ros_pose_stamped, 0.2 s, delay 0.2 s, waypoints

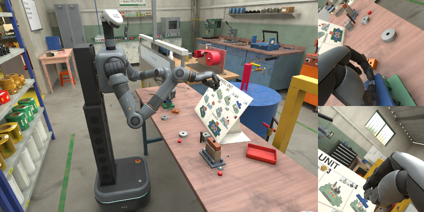R 609 -337 1117, 63 -14 -77, 75 -16 64, 0, tips 16 41 123, 24 52 125, 6 50 124, -13 41 61. L 434 45 882, 0 0 -100, -17 99 0, 2, tips 19 -33 109, 25 -57 110, 6 -45 63, -13 -42 57. Base. Camera 147 -1239 1485, 14 89 -44, 98 -17 -3
right_pose: {position: {x: 0.6087, y: -0.3374, z: 1.1172}, orientation: {x: 0.730, y: 0.593, z: 0.213, w: 0.265}}
right_gripper: {position: 0.0000}
right_thumb: {thumb_x: 0.0165, thumb_y: 0.0413, thumb_z: 0.1227}
right_index: {index_x: 0.0239, index_y: 0.0523, index_z: 0.1250}
right_middle: {middle_x: 0.0056, middle_y: 0.0503, middle_z: 0.1243}
right_ring: {ring_x: -0.0133, ring_y: 0.0415, ring_z: 0.0608}
left_pose: {position: {x: 0.4337, y: 0.0446, z: 0.8817}, orientation: {x: -0.084, y: 0.996, z: -0.001, w: 0.001}}
left_gripper: {position: 0.0016}
left_thumb: {thumb_x: 0.0193, thumb_y: -0.0330, thumb_z: 0.1087}
left_index: {index_x: 0.0248, index_y: -0.0571, index_z: 0.1098}
left_middle: {middle_x: 0.0056, middle_y: -0.0451, middle_z: 0.0632}
left_ring: {ring_x: -0.0135, ring_y: -0.0421, ring_z: 0.0568}
base: {forward: 0.0000, left: 0.0000, turn_left: 0.000}

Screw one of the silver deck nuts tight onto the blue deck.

right_pose: {position: {x: 0.6086, y: -0.3382, z: 1.1170}, orientation: {x: 0.730, y: 0.593, z: 0.212, w: 0.265}}
right_thumb: {thumb_x: 0.0169, thumb_y: 0.0439, thumb_z: 0.1218}
right_index: {index_x: 0.0239, index_y: 0.0493, index_z: 0.1240}
right_middle: {middle_x: 0.0056, middle_y: 0.0489, middle_z: 0.1235}
right_ring: {ring_x: -0.0133, ring_y: 0.0415, ring_z: 0.0607}
left_pose: {position: {x: 0.4338, y: 0.0446, z: 0.8826}, orientation: {x: -0.082, y: 0.997, z: -0.001, w: 0.001}}
left_gripper: {position: 0.0043}
left_thumb: {thumb_x: 0.0192, thumb_y: -0.0315, thumb_z: 0.1087}
left_index: {index_x: 0.0248, index_y: -0.0591, index_z: 0.1098}
left_middle: {middle_x: 0.0056, middle_y: -0.0451, middle_z: 0.0631}
left_ring: {ring_x: -0.0133, ring_y: -0.0417, ring_z: 0.0571}
